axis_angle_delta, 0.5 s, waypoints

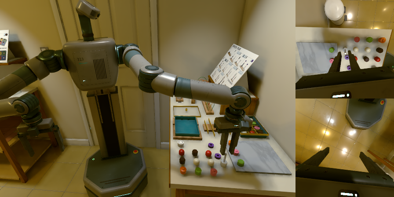R 465 -237 78, 0 0 -100, 0 100 0, 128. L 680 567 90, 0 0 -100, -13 -99 0, 28. Base. Camera 1152 160 635, -88 14 -45, 18 98 -6

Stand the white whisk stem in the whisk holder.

right position: 0.0 0.0 0.0
left position: -0.1 -0.2 -3.6; rotation: 0.57 -0.82 -0.02 0.1
base: 0.0 0.0 0.0
